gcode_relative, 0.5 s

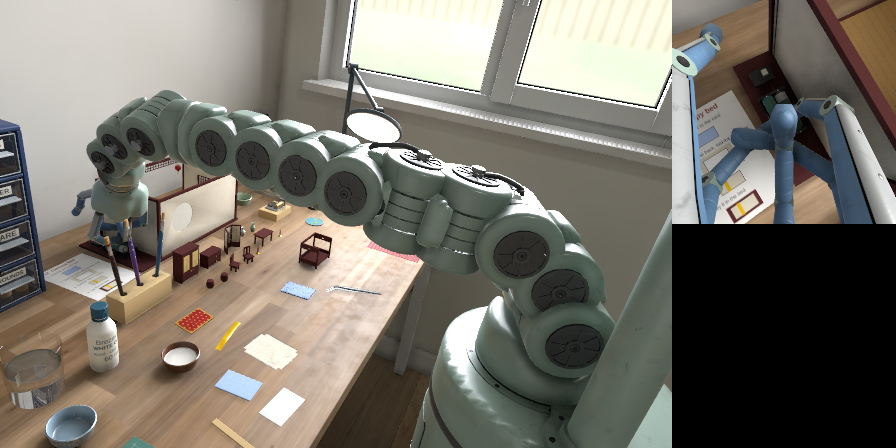R 808 -58 44, 44 -33 -83, -90 -23 -38, 104, tips 0 -100 191, 3 -1 190, -21 -28 140, 23 -32 116, -6 -2 187. Camera 116 545 523, 33 -85 -42, -90 -41 13

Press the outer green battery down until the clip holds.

G91 G1 X0.6 Y9.5 Z2.0 A4.8 B0.2 C0.0 S105.1
M100 (index) 2.6 -0.5 1.0
M100 (little) -5.4 -2.5 5.8
